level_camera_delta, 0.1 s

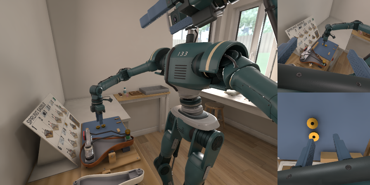R -267 412 775, 0 100 -1, 62 -1 -79, 40. L 59 -69 357, -67 32 67, 71 2 70, 110. Base. Camera 480, -1 28 96, 100 2 0

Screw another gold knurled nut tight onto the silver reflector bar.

R484507516500487500500 L500500500
